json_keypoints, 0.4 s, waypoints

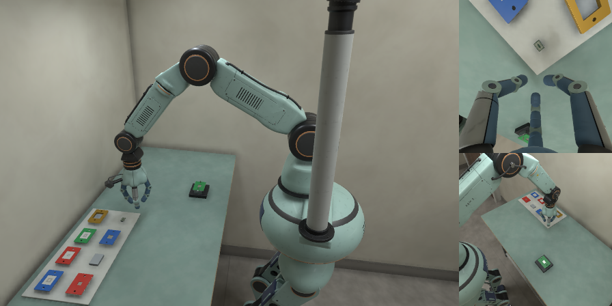R 539 103 70, -1 0 -100, 54 -84 0, 31, tips 0 -24 147, 20 12 146, -20 12 146. Base. Camera -17 833 739, 25 -85 -46, -95 -31 5
{"arm": {"points": [540.3, 103.4, 190.4, 524.9, 124.5, 70.5, 552.7, 81.5, 70.4], "thumb": [0.0, -23.9, 146.9], "index": [20.5, 12.0, 146.4], "middle": [-20.0, 11.9, 146.4]}, "base": [0.0, 0.0, 0.000]}

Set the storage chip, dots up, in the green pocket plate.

{"arm": {"points": [570.5, 148.9, 178.2, 552.5, 168.4, 58.4, 587.1, 129.8, 58.1], "thumb": [0.0, -23.9, 147.0], "index": [20.8, 12.3, 146.8], "middle": [-20.4, 12.4, 146.8]}, "base": [-0.2, 0.0, 0.000]}
